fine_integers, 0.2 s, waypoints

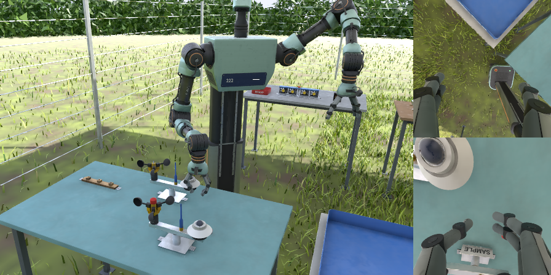R 350 -288 127, -1 -1 -100, 45 89 -2, 34, tips 0 -25 145, 12 26 146, -12 26 146. L 412 363 451, 0 0 -100, 0 -100 0, 126, tips 0 75 145, 12 -74 147, -12 -74 147. Base. Camera 1599 -627 885, -89 27 -36, 28 96 2
35025,-28780,12699,-7259,-30521,245,3364,0,-2492,14491,1152,2592,14609,-1151,2572,14623,41216,36285,45121,-31415,-1,39,12610,0,7514,14544,1151,-7408,14653,-1152,-7408,14653,0,0,0

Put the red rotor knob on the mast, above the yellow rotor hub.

39834,-27993,10302,-7924,-30360,122,3285,0,-2692,14491,1151,2592,14709,-1152,2572,14723,41157,36198,45192,-31413,1,15,12610,0,7516,14543,1151,-7410,14652,-1152,-7410,14652,-19,48,10
